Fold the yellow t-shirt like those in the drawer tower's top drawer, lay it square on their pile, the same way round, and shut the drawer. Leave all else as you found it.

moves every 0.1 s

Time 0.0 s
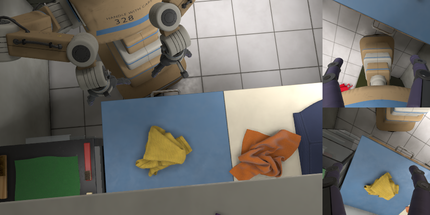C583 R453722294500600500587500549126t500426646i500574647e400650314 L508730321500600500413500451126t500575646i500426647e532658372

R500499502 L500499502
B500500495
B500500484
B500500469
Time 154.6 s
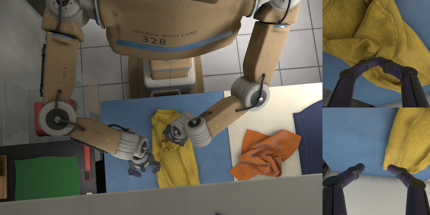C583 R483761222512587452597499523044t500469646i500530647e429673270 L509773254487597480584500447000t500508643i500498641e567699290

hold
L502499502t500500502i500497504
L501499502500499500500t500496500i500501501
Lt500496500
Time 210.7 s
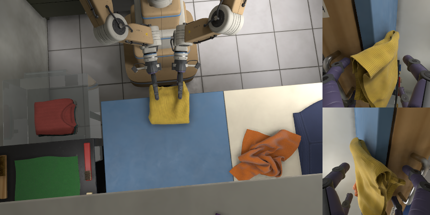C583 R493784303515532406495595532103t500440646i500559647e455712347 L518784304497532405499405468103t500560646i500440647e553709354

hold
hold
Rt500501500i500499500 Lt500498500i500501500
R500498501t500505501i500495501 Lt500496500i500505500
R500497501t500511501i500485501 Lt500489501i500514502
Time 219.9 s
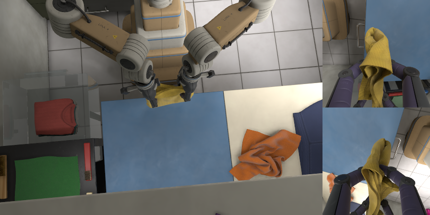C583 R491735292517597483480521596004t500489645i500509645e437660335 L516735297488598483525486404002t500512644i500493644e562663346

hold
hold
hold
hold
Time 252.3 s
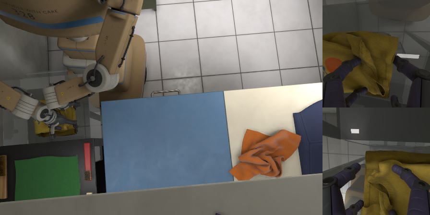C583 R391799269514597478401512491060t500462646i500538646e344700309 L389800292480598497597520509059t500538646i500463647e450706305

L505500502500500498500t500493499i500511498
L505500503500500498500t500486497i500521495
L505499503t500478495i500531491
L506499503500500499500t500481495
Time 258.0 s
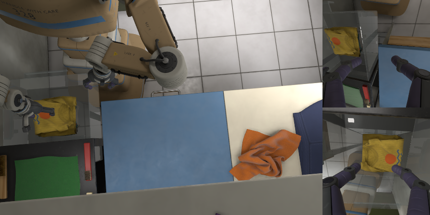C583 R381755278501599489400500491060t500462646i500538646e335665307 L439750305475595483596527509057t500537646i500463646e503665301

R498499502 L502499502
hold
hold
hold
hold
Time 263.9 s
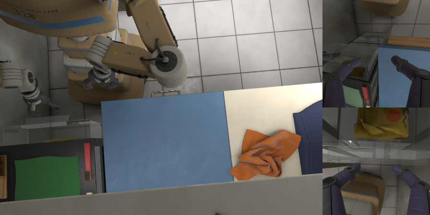C583 R378775280503590456400500491060t500462646i500538646e333679305 L439750305475596484596526509057t500537646i500463646e503665301

R502499482495499499500
R501499483495500499500
R501499484495500499500i500498501
R501499486496499500500
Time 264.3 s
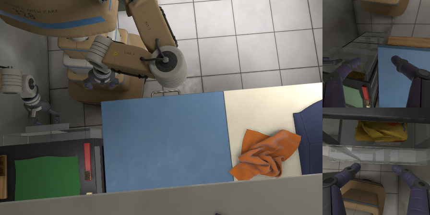C583 R379776272504586450400500491060t500462646i500538647e333681306 L439750305475596484596526509057t500537646i500463646e503665301

R501499488497499500500
R502498489497500499500i500498500
R501499490497500499500e503498500
R501499491497500499500e503498500
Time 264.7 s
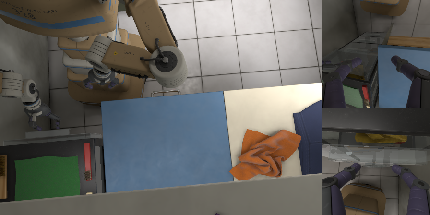C583 R379776267505584446400500491060t500462646i500538647e334681306 L439750305475596484596526509057t500537646i500463646e503665301

Re500501500
R500498499499499500500
hold
Ri500498499
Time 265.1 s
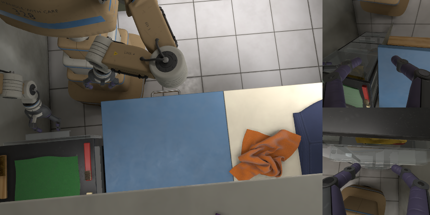C583 R380775265505583445400500491059t500462646i500537647e334681306 L439750305475596484596526509057t500537646i500463646e503665301

Ri500499499
R499499499
R499499498
R500499498499500500500
R500499498
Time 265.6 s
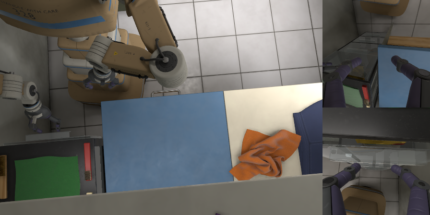C583 R380775264505583444400500491059t500462646i500537646e335681306 L439750305475596484596526509057t500537646i500463646e503665301

R500499497499500500500
R499499497i500500501
R499499497499499500500
R500499497i500501501
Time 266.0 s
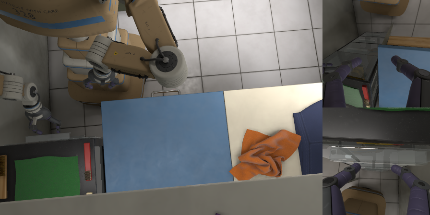C583 R380775263505582443400500491059t500462646i500537646e335681306 L439750305475596484596526509057t500537646i500463646e503665301

R500499497499500500500
R499499498499500500500
R499499498
R499499498499500499500
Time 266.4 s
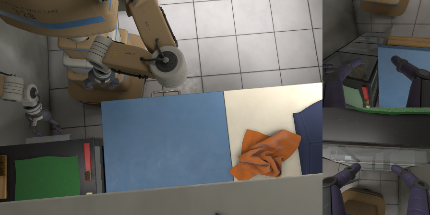C583 R380775261505582443400499491059t500462646i500537647e335681306 L439750305475596484596526509057t500537646i500463646e503665301

R500499498i500502500
R500499496499500500500
R500499495
R499499501500500500500
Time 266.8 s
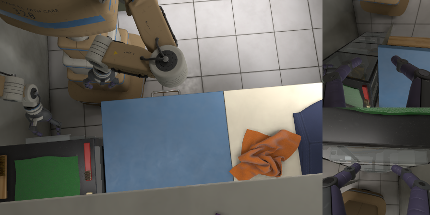C583 R380776261505582442400500492059t500462646i500538646e335682306 L439750306475596484596526509057t500537646i500463646e503665301

R499499501499499500500
Ri500502501
R499498500i500501501
hold
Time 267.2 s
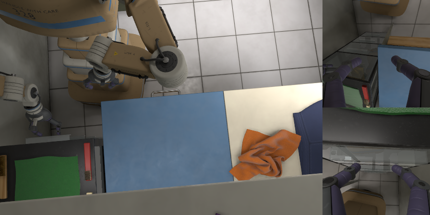C583 R380776261505581442400499491060t500462646i500538647e335682306 L439750305475596484596526509057t500537646i500463646e503665301

hold
R498496508t500497500i500504501
R497493517502499500500t500494500i500508500
R496489526505499500500t500490500i500510500
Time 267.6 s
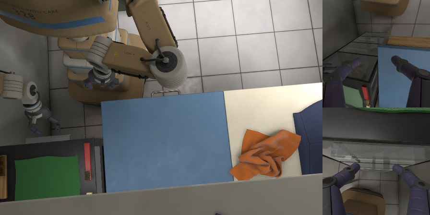C583 R380774264505582443400500491066t500459646i500541647e334680305 L439750305475596484596526509057t500537646i500463646e503665301

R495483531507500500500i500507499
R495478531509500501500
R496474529510500501500t500496500i500504500
R496473527510501501500i500503500
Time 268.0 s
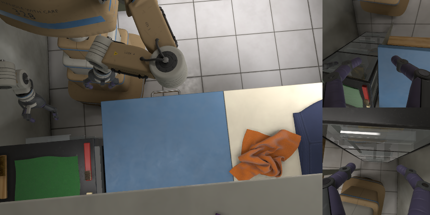C583 R378766277505588453400501490081t500451646i500548647e331672306 L439750305475596484596526509057t500537646i500463646e503665301

R495473526510500502500
R495475523510500502500
R496477520509500501500
R497482515507500501500
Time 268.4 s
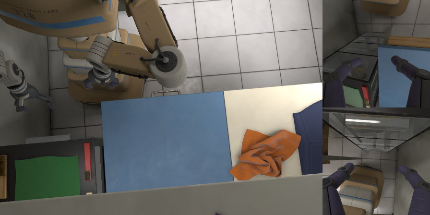C583 R376756287504593464401501490085t500449646i500551647e328663307 L439750305475596484596526509057t500537646i500463646e503665301

R498487510505501501500
R499493506
R499497503
hold
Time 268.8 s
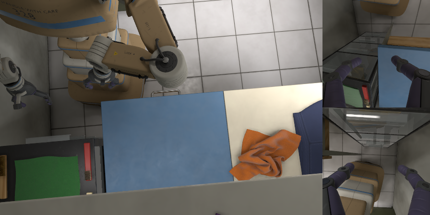C583 R376753289503595468400500491085t500449646i500551647e328660308 L439750305475596484596526509057t500537646i500463646e503665301

hold
hold
hold
hold
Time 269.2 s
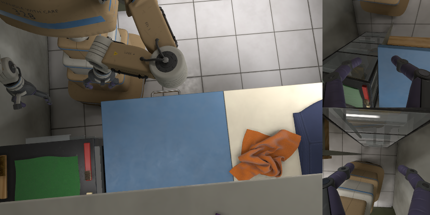C583 R376753289503595469400500491085t500449646i500551647e328660308 L439750305475596484596526509057t500537646i500463646e503665301

hold
hold
hold
hold
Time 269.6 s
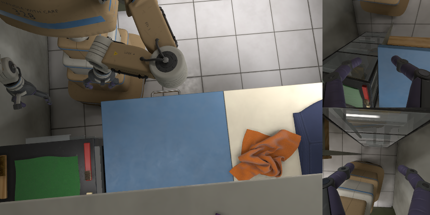C583 R376753289503595469400500491085t500449646i500551647e328660308 L439750305475596484596526509057t500537646i500463646e503665301

done
